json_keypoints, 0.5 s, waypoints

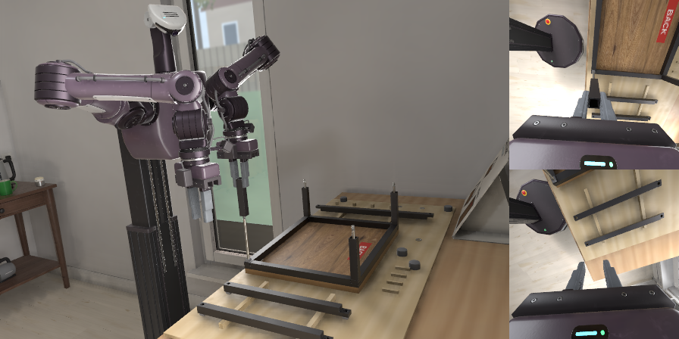R 443 -381 274, -1 0 -100, 96 -27 -1, 34. L 391 -130 282, 1 -1 -100, 100 -1 1, 20. Base. Camera 1042 -1107 564, -51 83 -21, 86 51 -9
{"right": {"points": [443.7, -381.0, 393.6, 417.2, -373.6, 273.7, 468.7, -388.2, 273.4]}, "left": {"points": [389.4, -129.6, 401.6, 410.3, -130.4, 281.8, 370.8, -130.2, 281.4]}, "base": [0.0, 0.0, 0.000]}

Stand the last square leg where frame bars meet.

{"right": {"points": [443.8, -381.3, 393.4, 417.4, -373.7, 273.6, 468.9, -388.3, 273.2]}, "left": {"points": [388.0, -131.1, 325.7, 399.1, -131.8, 205.8, 379.1, -131.7, 205.6]}}
